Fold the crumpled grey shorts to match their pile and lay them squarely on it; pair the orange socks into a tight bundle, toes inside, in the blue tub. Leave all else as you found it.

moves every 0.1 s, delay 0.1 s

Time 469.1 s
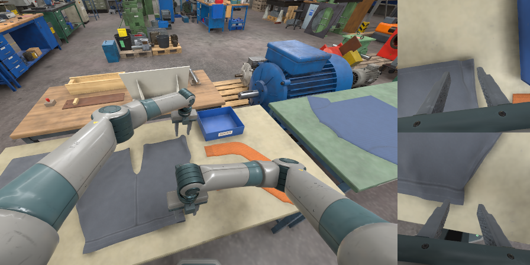C545 R483665305490599497596510525054e571617319 L473663414486598511596511527056e432578340 E500545

R497516501500500500489 L509519504497500499494
R497522501 L511526505496500499500
R497522502 L509526503496500499500
R498519501 L506522501
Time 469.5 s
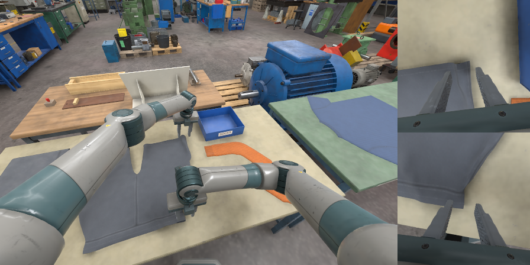C545 R482672305490599497596510525046e571620317 L476672416487599506596511526050e445582339 E500545

R499517500 L503519498
R499515499 L500515497
R499512499 L499511497
R500508499 L499507497
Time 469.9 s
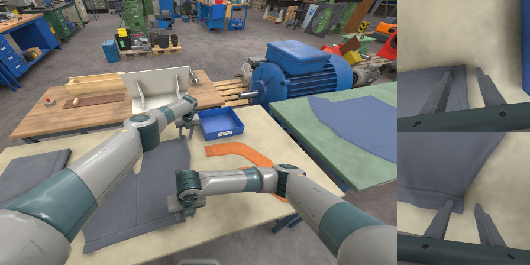C545 R482677305490599497596510525046e572622316 L476677417488599505596511526050e454585337 E500545

hold
hold
hold
hold
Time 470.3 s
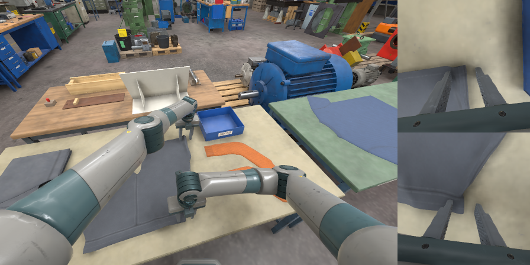C545 R482678306490599497596510525046e572622316 L476677417488599506596510526050e456585337 E500545

R498501499500500500493 L497501496500500500493
R497501498500500500486 L496501496500500500485
R495501498 L493500496
R494500497500500501493 L492500496500500501492
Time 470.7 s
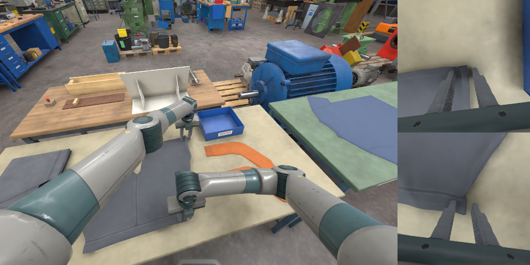C545 R481678306490599498596510525025e571622316 L475677417488599505596510526027e454585337 E500545

R493500497 L491500495
R494500497500500500493 L491499495500500501492
R494500498 L490500495
R494500498500500500492 L491499495500500500492
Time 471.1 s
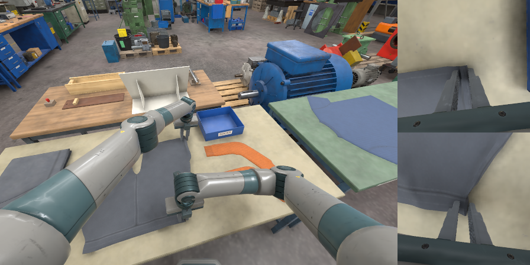C545 R479678305490599497596511525011e569623315 L474677416488599505596510526013e450585337 E500545

R494500498 L491499495
R495500498500500500496 L492499495500500500494
R494500497 L494499496
R495501497500500500497 L494499496
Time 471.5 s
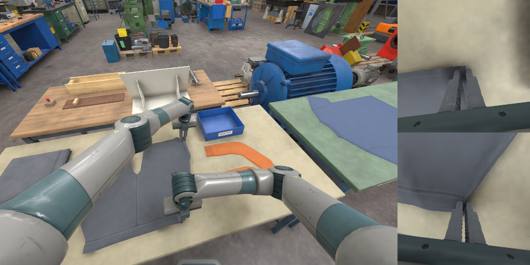C545 R478677305490599497596511525006e568623316 L472677415488599505596510526011e445586338 E500545

hold
R498501498500500500504
R499501499
R499501499500500500497 L499499498
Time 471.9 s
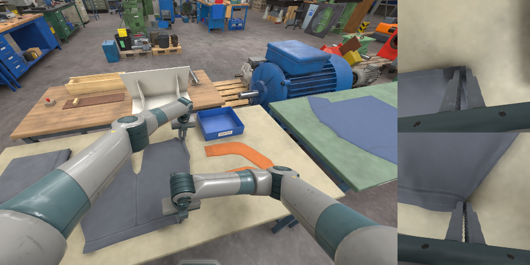C545 R477678304489599497596511525005e567623315 L471677415488599505596511526011e443586338 E500545

R500499499
hold
R500500499500500500505 L500499498
hold
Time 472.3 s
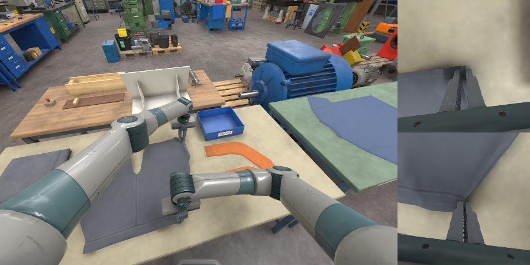C545 R477677304489599497596511525006e567623315 L471677415488599505596510526011e443586338 E500545

R500500499500500500497
hold
hold
R500500499500500500504
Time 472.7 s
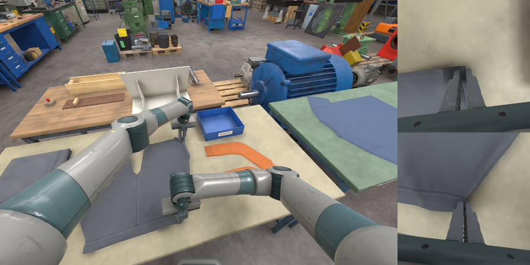C545 R477677304489599497596511525003e567623315 L471677415488599505596511526011e443586338 E500545

R500500499500500500495
hold
hold
hold
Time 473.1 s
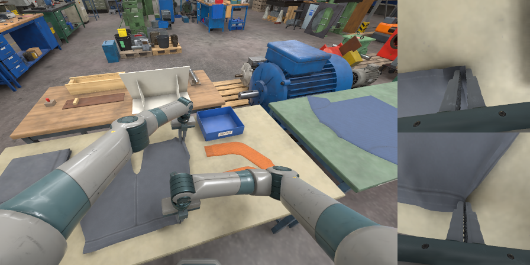C545 R477677304489599497596511525003e567623315 L471677415488599505596511526011e443586338 E500545

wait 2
R500495499 L499491498501501500500
R500489499500501500500 L498482497
R498483499500502500500 L496473497502502501500
R497479498 L495467496502502500500
R496477498500502499500 L493463495502502500500
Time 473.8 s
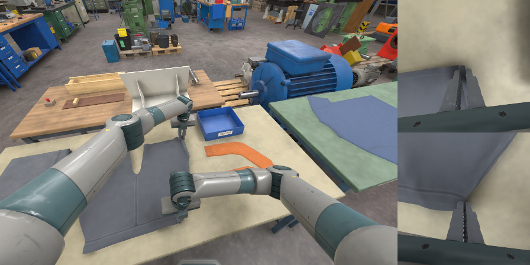C545 R476673304489599497597511524003e566622316 L470671415487599507596511524011e435583339 E500545

R495474497500502499500e489483515 L491459495503502500500
R492470496500503499500e485474521 L487453494503503500500
R489467496500504499500e481465527 L483447493504503500500
R486465494500504498500e476458530 L477443491505504500500
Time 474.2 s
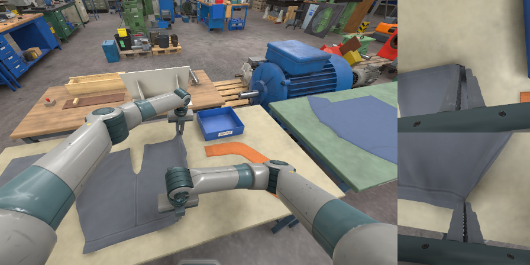C545 R475666303490599498597510521003e561615322 L467659414487599511597510522011e422576340 E500545

R483465493500504498500e472453531 L473444490506504500500
R482467493500504498500e472460524 L471449489505504500500e453472493
R483472493500504499500e475470516 L472455490504504500500
R484476494499504499500e477474512 L474462490504504500500
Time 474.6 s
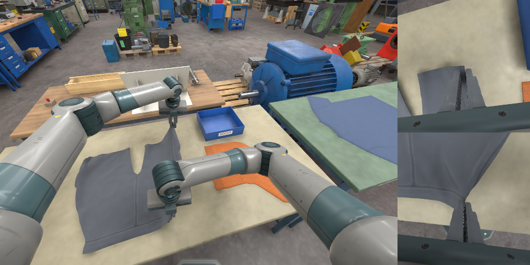C545 R469654302492600499598508517003e552603330 L458641411488597519598508518011e406567338 E500545

R486479494e479472512 L476467491504504499500
R486482495500503499500e480476510 L477472492504503499500
R487486495500503499500e482483506 L478478493503503499500
R491491496 L485485494502502500500
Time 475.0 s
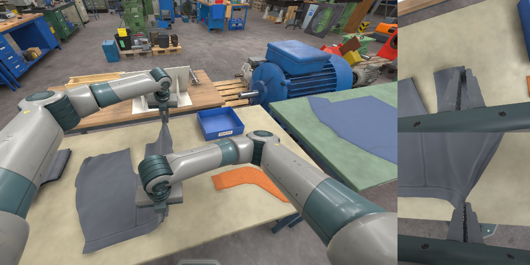C545 R464648300493600499599507513003e545595333 L450631408490597524599507515011e395562334 E500545

hold
L498496498
hold
R501499499
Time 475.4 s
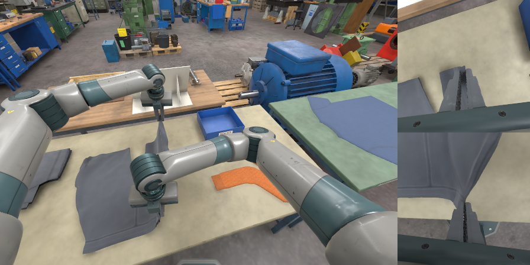C545 R463647300494600498599507512003e544594334 L448629408490596524599507514011e392561333 E500545

hold
R500499498501500500500 L500499498501500500500
hold
hold
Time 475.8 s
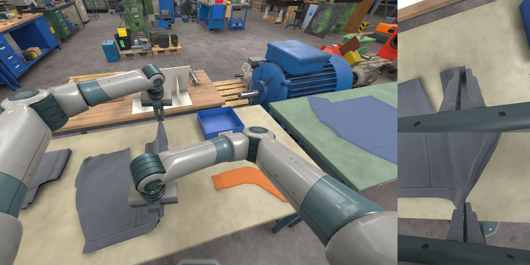C545 R463647300493600499599507512003e543594333 L448629408490596525599507514011e392561333 E500545

hold
hold
hold
B500503504
R501499499 B501511516
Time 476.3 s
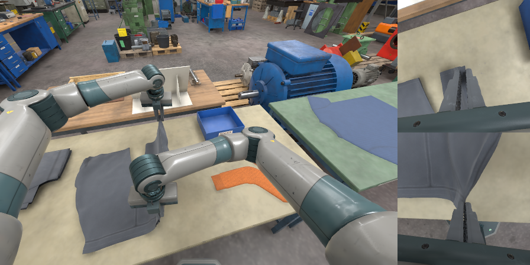C545 R462647300493600499599507512003e542594334 L448630408490596525599507514011e391561333 E500545

B501524533
B501535548
L493500499 B501542558
B501544561
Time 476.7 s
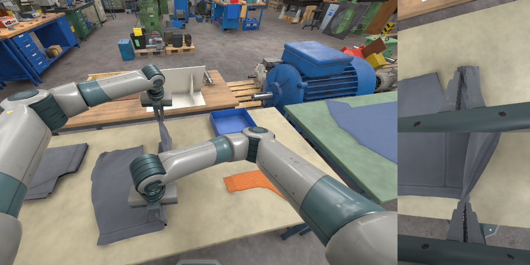C545 R462647300493600499599507512003e542594333 L447630408490596525599507514011e391561332 E500545

B501541556
B501532545
B500520530
B500508513
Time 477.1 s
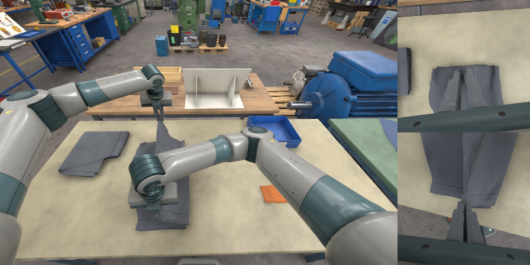C545 R464647299494600499599506512003e545594334 L449630408491596525599506514011e393561332 E500545

hold
hold
hold
R496500498500500500500
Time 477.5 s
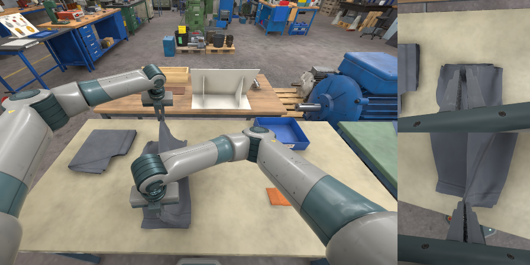C545 R463647300493600499599507512003e542594333 L448629408489596525599507514011e391561333 E500545

R497499498
hold
hold
hold
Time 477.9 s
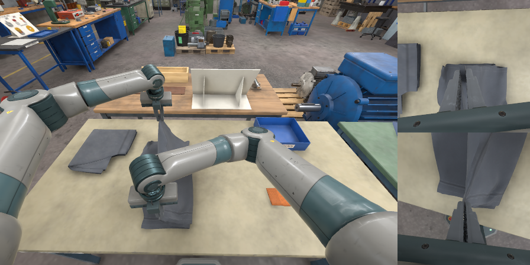C545 R463647300493600499599507512003e544594334 L448630408490596525599506514011e392561333 E500545

hold
hold
hold
hold
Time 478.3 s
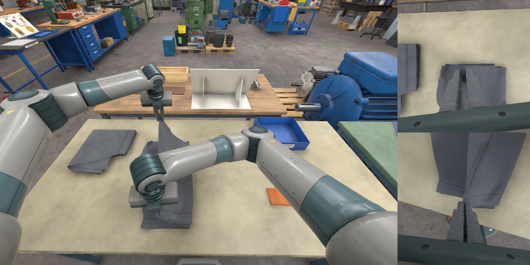C545 R462647300493600499599507512003e543594333 L448629408490596525599507514011e392561333 E500545

hold
hold
hold
hold
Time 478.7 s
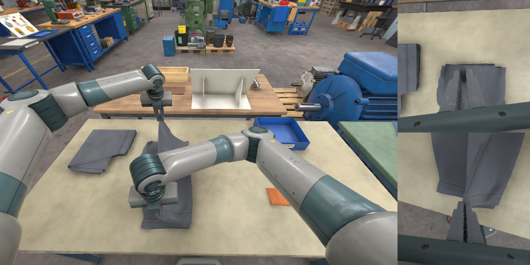C545 R462647300493600499599507512003e543594333 L448629408490596525599507514011e392561333 E500545

hold
R501499499
hold
hold
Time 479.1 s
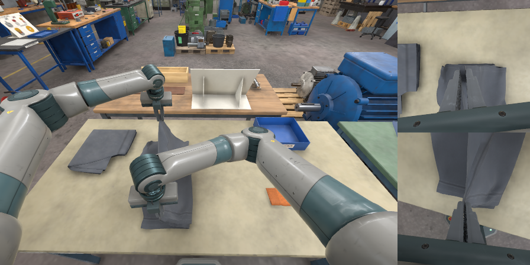C545 R463647300493600499599507512003e543594333 L448629408490596525599507514011e392561333 E500545

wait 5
R494504499500501499500 L491507499499502496500
R487509499500502498500 L480515499498504492500
R482514498501503496500 L471524499498505489500
R479517498501503496500 L468528500498506488500
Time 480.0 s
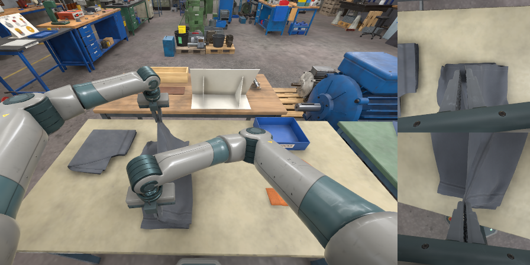C545 R459649300495600499599505510003e539595332 L443633408497597523599501510011e386564330 E500545

R480520498501503496500 L469532499498506488500
R481522499501503496500 L471535499497506487500
R482526499501503496500 L472540499497506486500
R483529498501504494500 L473546498497506485500
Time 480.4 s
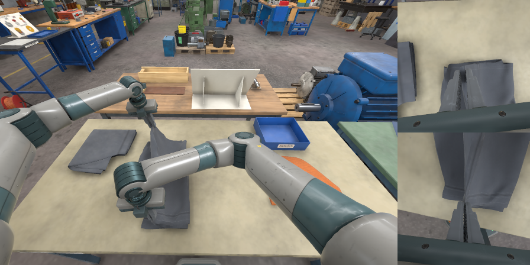C545 R453657300501600500600499507003e531597330 L433645408512597519599487504011e378572324 E500545

R484532498501504493500 L474549498497507485500e492530486
R485531498501504493500 L477548498497507485500
R489528498500504494500 L482543498498506488500
R492523498500503496500 L487537498498504490500
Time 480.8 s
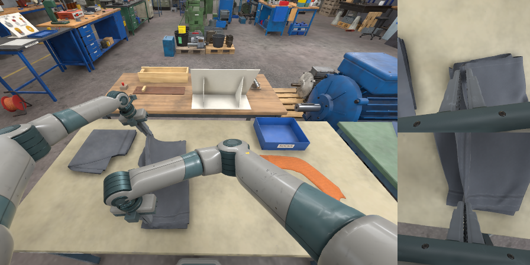C545 R448667299509600500600491502003e523601325 L426661408530594514595470497011e377582320 E500545

R495519498500503497500 L491532498499503492500
R496516498501502497500 L493527498498503493500
R497513499501502497500 L496522498498503493500
R498510499 L498517498498502494500
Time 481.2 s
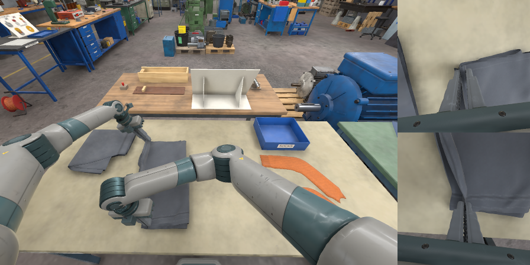C545 R446673299512599500599488499003e519604322 L423671408539592510592462494011e380588319 E500545

R499506499500501498500 L499511498499501496500
R500502499500501499500
hold
hold
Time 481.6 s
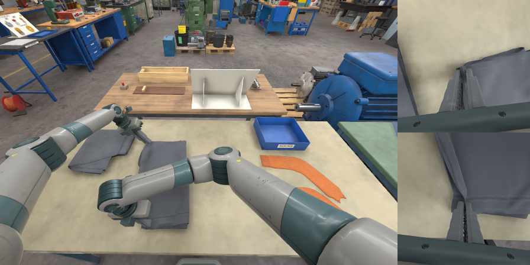C545 R446675299514599500599486498003e518604321 L422674408542590509591458494011e382591320 E500545

hold
R501500499
hold
hold
R502500499 L502498499
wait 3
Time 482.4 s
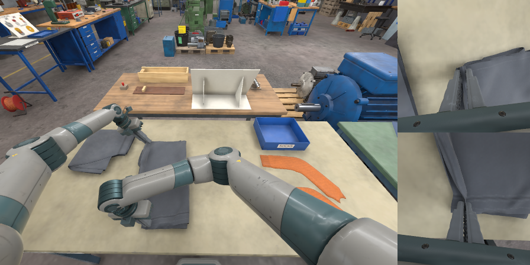C545 R446675299514599500599486498003e518604321 L422674408542590509591458494011e382591320 E500545

L498498499500501498500
L495498499500501497500
L493498498500501496500
R501499499500500500510 L493498498500500496510
R500499499500500500509 L494498498500500497504
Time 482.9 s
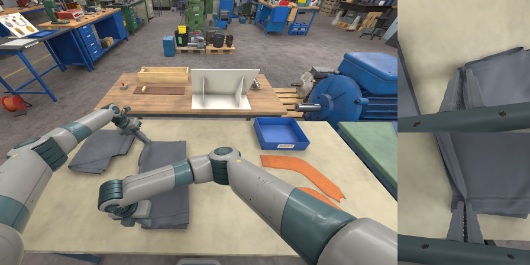C545 R446675299514599500599486498013e518604321 L420674408546589508589455493014e382591320 E500545

R499499499500500500511 L495498498500500498516
L497497498
R499499499
hold
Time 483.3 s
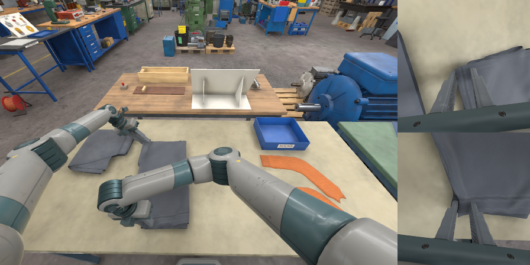C545 R445675299514599500599486498024e518604321 L419673408547588508588453493030e382591319 E500545

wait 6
R500498499
hold
hold
hold
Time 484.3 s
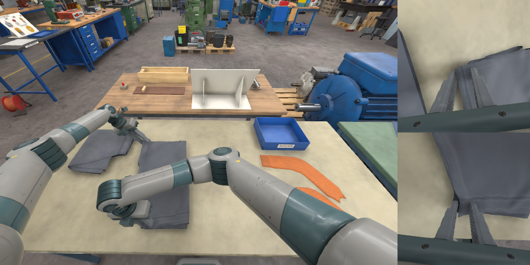C545 R445675299514599500599486498024e518604321 L419673408547588508588453493030e382591319 E500545

R499483501500500502506 L493486496500499505505
R497469503500500504512e503484511 L486474492500499510510
R497461506500500506500 L482467489501499514500
R498464508500500506503 L484469486501499514500e475473492
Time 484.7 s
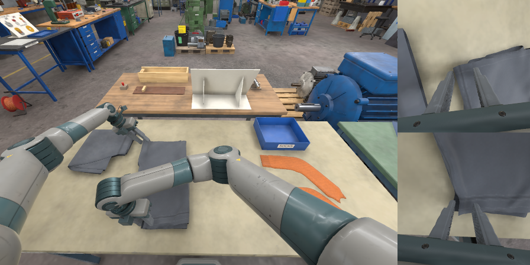C545 R444669300511599500599489498036e519601323 L416669406542591509591459494040e376587317 E500545

R501473512500500505500 L489476483499499512500
R503481516500500505500 L494482482498499509505
R508488521500500505500 L497487480497500507500
R514491526500500505505 L498489478497500506500
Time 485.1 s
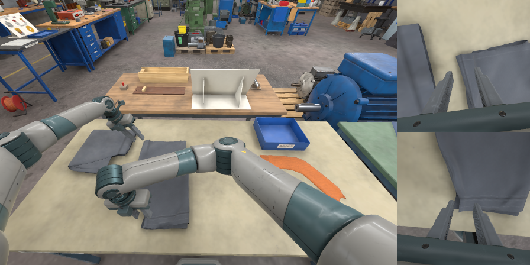C545 R444661304505600500600495498039e523597327 L412662402529595509596471495045e369580315 E500545

R520492531500500504500 L500491476497500505500
R525493536500500504503 L500491474497500505504
R531493542500500504500 L500492472497500505500
R536494547501500505503 L501492471497500505503
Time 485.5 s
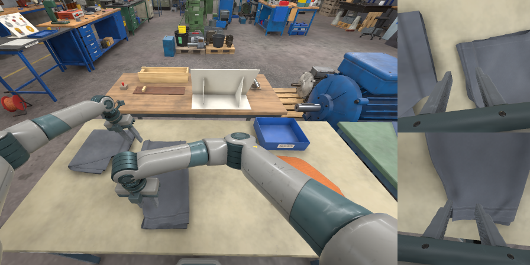C545 R452658316500600499600500498047e535596331 L412659393523597506597478496049e365578311 E500545

R541495552501500505500 L501494469497500505500
R546496557501500505503e558489511 L502495467497500506500
R550496561500500504500 L502496464497500506500
R555496566500500504503 L503496463497500505504
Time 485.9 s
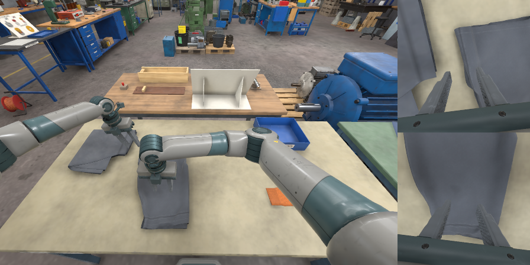C545 R463657332495600500600505498053e554593335 L412658385517598503598483497052e360576307 E500545

R560497571500500504500 L504496461497500505500e489494490
R560498570500501504500 L505497462497500505500
R546499552501500503500 L504498471
R527498529501500502500
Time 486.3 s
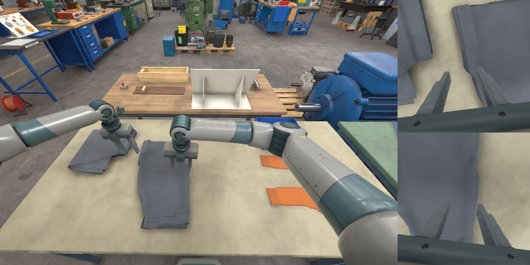C545 R481657354491600499600509498056e572589335 L412657373511599501599489497056e356574303 E500545

hold
R503499503
hold
hold
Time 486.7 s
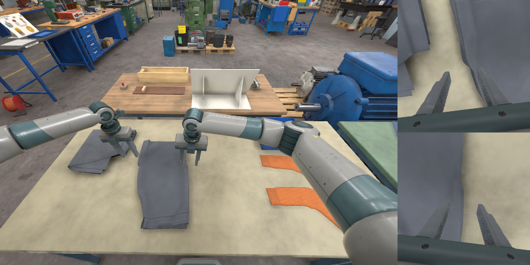C545 R485656359490599500599510498056e574589335 L412657370511599500599489498056e356574303 E500545

hold
hold
hold
L501498499
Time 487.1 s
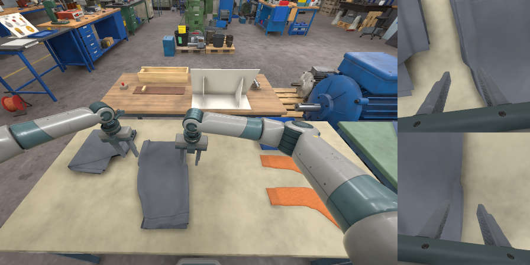C545 R485657359490599500599510498056e574589335 L413657370511599500599489497056e356574303 E500545

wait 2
R500514499500500503500 L513514485500500498500
R499528500500500505500 L523528472500500495503
R499537500500500507500e508523489 L527537466500500493500
R498535500500500507500 L524535470500499493500
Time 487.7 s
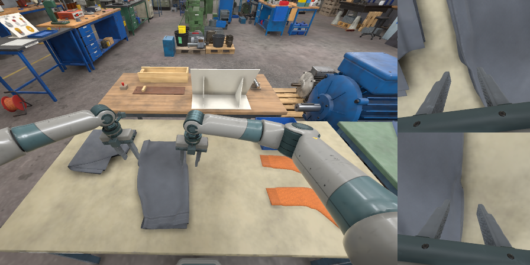C545 R485662359487599500599513498056e576593333 L416662366513599499599487497059e355578300 E500545

R499530500 L516530480500499495500
R500525500 L509525489500500497500
R500521499501500502500 L504520496
R500517499 L502517498
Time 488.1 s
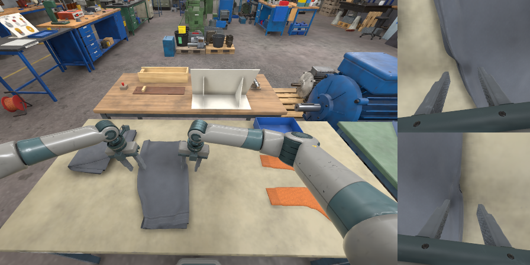C545 R485672359482598500598518498056e577599330 L421672360519598499598481498059e355583298 E500545

R501513499 L502513498
R501509499 L501508499
L501504499
hold
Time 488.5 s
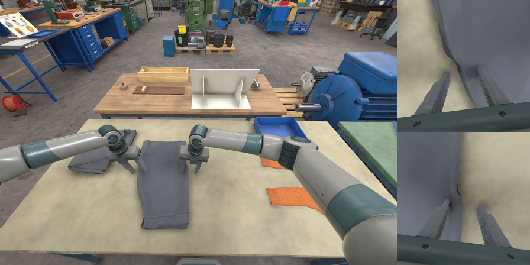C545 R484676359481598500598519498056e577601329 L421676359519598499598481498059e355584298 E500545

hold
R499501499500500498495 L502502499500500502492
R497502499500500496488 L504503499500500504485
R495503499500500495500 L505503500500500505500
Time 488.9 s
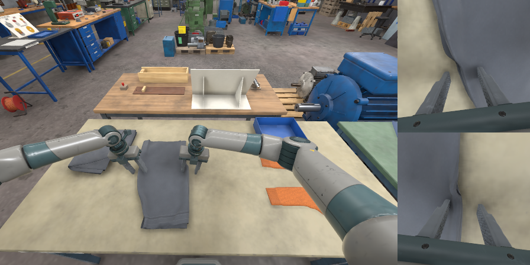C545 R484677359482598500598518498044e575601330 L421677360518598500598482498044e356585299 E500545

R494502500500500495493 L506502500501500505493
R494502500 L508502499
R495501499500500498493 L508501499500500502493
R495501499 L508501499e506500507
